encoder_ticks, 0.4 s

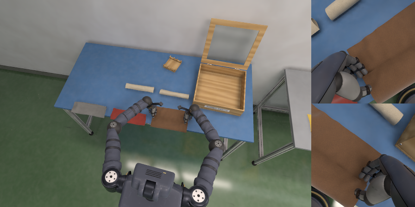R joints 78 21 -91 54 87 -69 34, 634 -125 889, -50 12 -86, 87 7 -50, 25, tips 15 27 124, 21 66 125, 4 67 125, -13 67 122, -28 69 109. L joints 78 21 -91 54 87 -69 33, 637 131 892, -49 -12 -86, -87 7 49, 24, tips 15 -27 125, 21 -67 125, 4 -66 125, -12 -67 122, -27 -69 110. Torso joints 735. Base. Camera 4 -65 2341, 45 12 -88, 20 -98 -4
2934,2284,1009,2663,3034,1266,2432,25,15,27,124,21,66,125,4,67,125,-13,67,122,-28,69,109,2936,2292,1013,2665,3034,1266,2428,24,15,-27,125,21,-67,125,4,-66,125,-12,-67,122,-27,-69,110,735,0,0,2048

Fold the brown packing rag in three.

2974,2303,992,2705,3021,1295,2465,25,15,26,124,21,67,125,4,67,125,-13,67,122,-28,69,109,2974,2307,997,2697,3029,1290,2448,24,15,-27,124,21,-67,125,4,-67,125,-12,-67,122,-27,-69,110,735,0,0,2048
